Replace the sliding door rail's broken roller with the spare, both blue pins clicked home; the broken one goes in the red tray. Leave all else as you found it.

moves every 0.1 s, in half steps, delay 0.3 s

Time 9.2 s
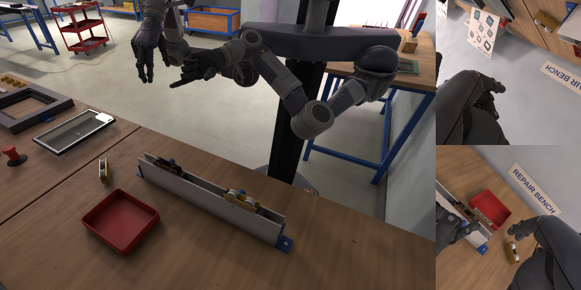C540 R453567416500600500467500406096t515488623i524605624m506606625r490540566l478539560e456576488 L477573399456495410582457462072t515512623i516394624m506456574r490460566l479461560e567594386

L502564501490510475500e509494488
L504550499491506481500e506496491
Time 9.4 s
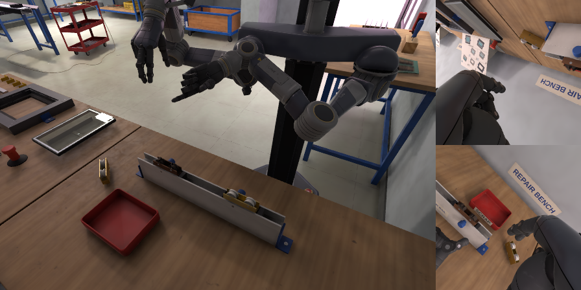C540 R453567416500600500467500406096t515488623i524605624m506606625r490540566l478539560e456576488 L476583400451494413574444462072t515512623i516394624m506456574r490460566l479461560e568594384

L504536501493504486500e503500497
L504520501498504491500e503498497
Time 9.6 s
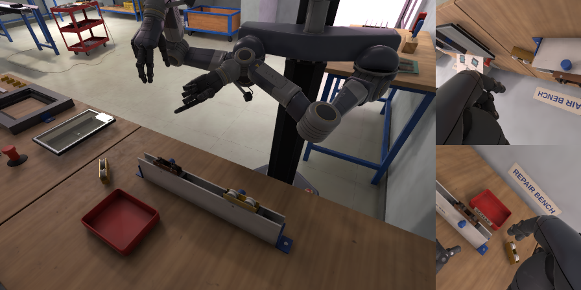C540 R453567416500600500467500406096t515488623i524605624m506606625r490540566l478539560e456576488 L476591400447495415566435462072t515512623i516394624m506456574r490460566l479461560e569593382

hold
L502500501500500500500
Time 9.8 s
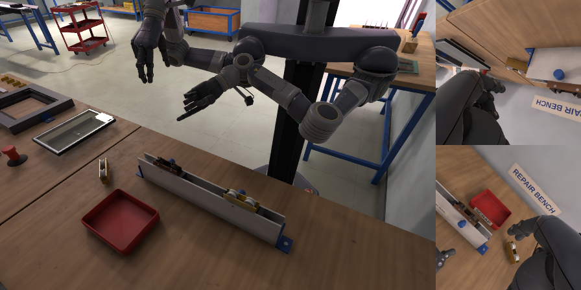C540 R453567416500600500467500406096t515488623i524605624m506606625r490540566l478539560e456576488 L476595400445496416562430463072t515512623i516394624m506456574r490460566l479461560e570593382

hold
hold
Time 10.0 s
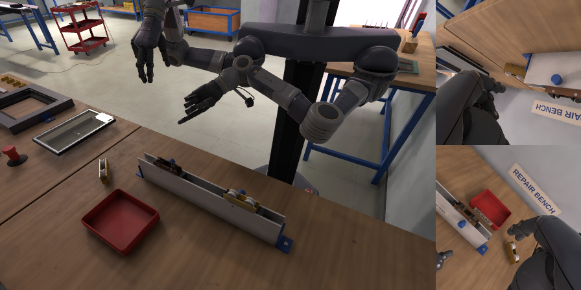C540 R453567416500600500467500406096t515488623i524605624m506606625r490540566l478539560e456576488 L476596400445497417560429463072t515512623i516394624m506456574r490460566l479461560e570593381

hold
hold
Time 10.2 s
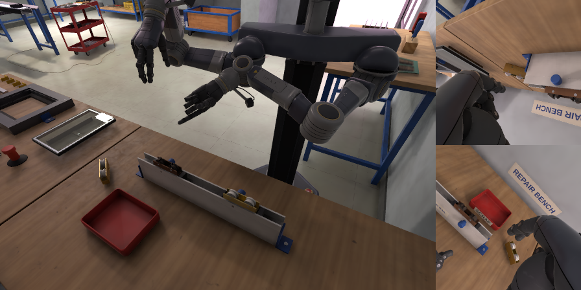C540 R453567416500600500467500406096t515488623i524605624m506606625r490540566l478539560e456576488 L475596400445496417560429463072t515512623i516394624m506456574r490460566l479461560e570593381

L504498501
L506496502
hold
L503498503
hold
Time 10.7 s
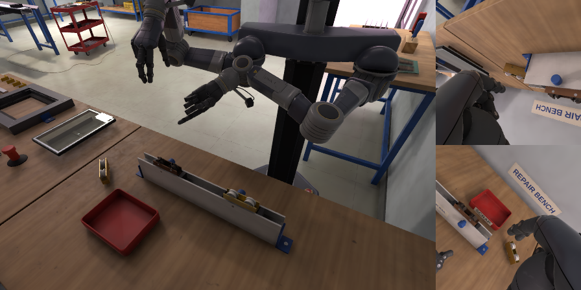C540 R453567416500600500467500406096t515488623i524605624m506606625r490540566l478539560e456576488 L476596400445497417560429463072t515512623i516394624m506456574r490460566l479461560e570593381

hold
R506512479500502500500t500506501i500490501m500493500e500498500 L502512499t500494502i500506502
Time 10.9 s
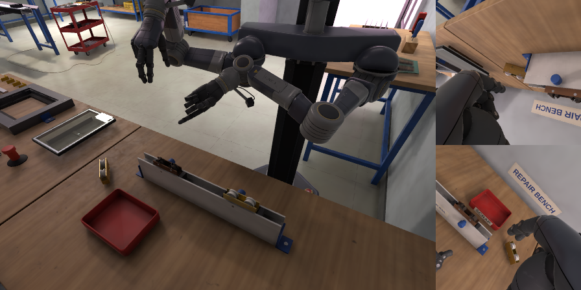C540 R453567416500600500467500406096t515488623i524605624m506606625r490540566l478539560e456576488 L476596400445497417560429463072t515512623i516394624m506456574r490460566l479461560e570593381

R510526455500506500500t500512501i500485501m500488500e497498489 L501526496t500488501i500511501
R513536435500508500500t500512501i500486500m500488500e495496480 L500540494i500512501
R513544421500510500500t500513500i500489500m500488500e493496471 L498550493t500489500i500512500
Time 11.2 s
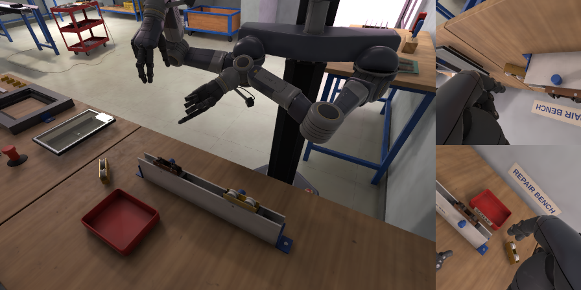C540 R453567416500600500466500406096t515488623i524605624m506606625r490540566l478539560e456576488 L476596400445496417560429463072t515512623i516395624m506456574r490460566l479461560e570593381

R514548417499510502500t500512500i500488500m500488500e490500458 L496558493t500489500i500512500
R514550417498510501500t500513500i500488500m500488500e489508449 L495558488t500487500i500513500
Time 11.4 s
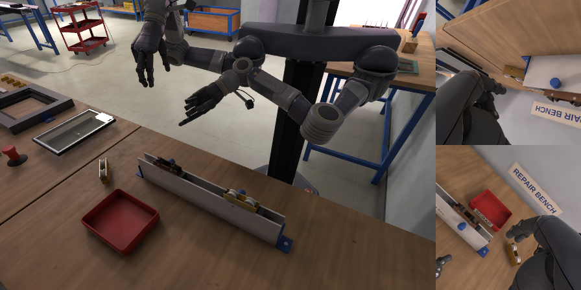C540 R454571410501600500464501407084t515496624i524593626m506598625r490540566l478539560e456576486 L476600399445496417560429463059t515504625i516403626m506456574r490460566l479461560e571596381

R514552417498510501500t500511500i500495500m500489500e490510446 L494550484t500488500i500511500
R515552421498510501500t500504500i500497500m500495500e492510444 L491540481t500495500i500504500
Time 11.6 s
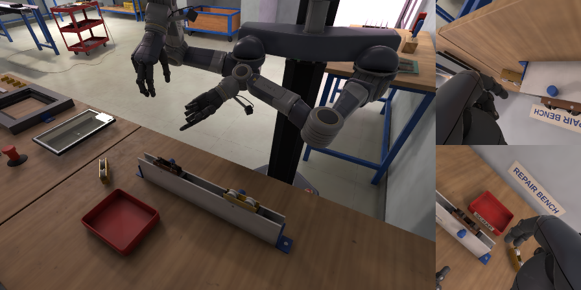C540 R455576400501600501460501408071t515503624i524587625m506591625r490540566l478539560e455575481 L475606399445497417560429463050t515498624i516410625m506456574r490460566l479461560e571599380

R515552429498510499500t500503500m500496500e494510451 L488534476t501482498i501517498m500500498r500500498l500500498
R511554437500508500500i500497500e495516455 L486530474t500498500i500501500m500501500r501500500l500501500
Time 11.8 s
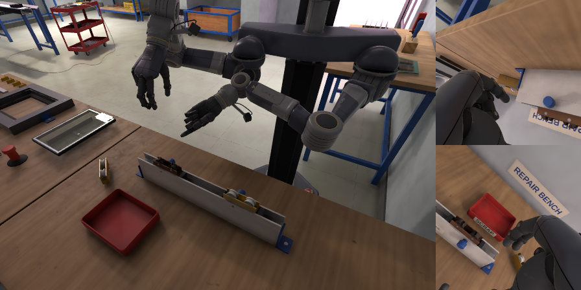C540 R457582391500600500457500410055t515511624i524579625m506583625r490540566l478539560e453576475 L474613397445497417560429463038t515490625i516418625m506456574r490460566l479461560e572602380

R509554442499508502500t501512498i500493499m500493498r500500498l501500498e496526453 L486526474t500498500i500504500m500500501l500501500
R510550449498508501500t500503500i500498500m500498500r501500500l501500500e498528454 L486520476t499506501i499493501m500500501r500500501l500500501
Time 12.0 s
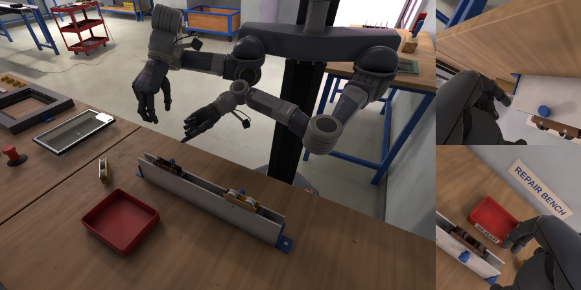C540 R458588382500600500454500411050t515514624i524579625m506579625r490540566l478539560e453577470 L473617395445496417560429463032t515486625i516422626m506456574r490460566l479461560e573604380

R509540459t500499500i500502500m500501500r500500501 L487512478
R507530473500502500500r500500501l500500501 L492508483
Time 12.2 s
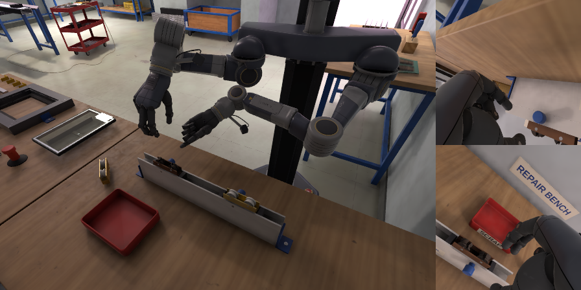C540 R459595375500600501451501413047t515515624i524577625m506578625r490540566l478539560e452579464 L471620391445497417560429463022t516479624i516428625m506457574r490460565l479461559e574605380

R506514487500502500500i500502500 L498504493
hold
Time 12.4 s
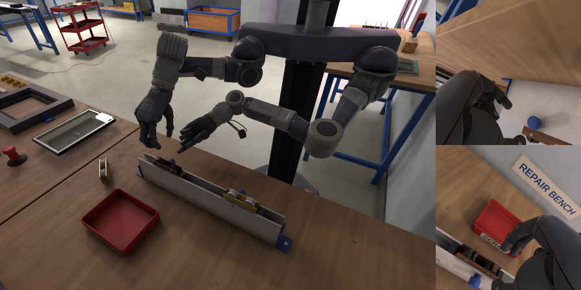C540 R460600370500600500449500414039t516521624i524574625m506575625r490540565l479539559e452582461 L469622388445497417560429463027t515483625i516425626m506457574r490460566l479461560e574606379

hold
hold
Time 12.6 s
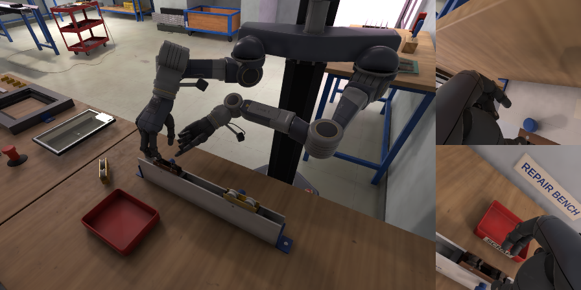C540 R460603367500600500448501414045t515517624i524577625m506577625r490540566l479539560e452583459 L468623387445497417560429463029t515484625i515423626m506457574r490460566l478461560e574606379

hold
hold
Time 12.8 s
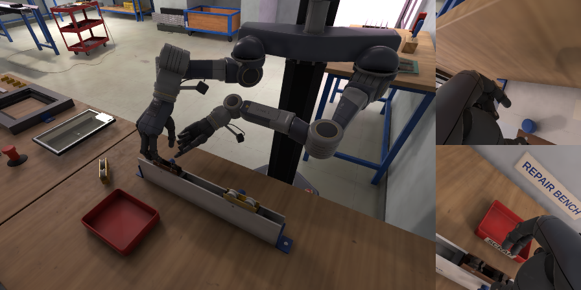C540 R460603367500600500448500415046t515516624i524577625m506578625r490540566l479539560e452583459 L468623387445496417560429463029t515484625i515423626m506457574r490460566l478461560e574606379

R504496501
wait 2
R503498503
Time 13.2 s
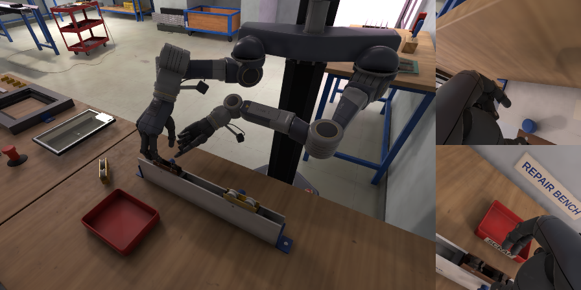C540 R460603367500600500448500415046t515516624i524577625m506578625r490540566l479539560e452583459 L468623387445497417560429463029t515484625i515423626m506457574r490460566l478461560e574606379

hold
L501498498t500494500i500505500
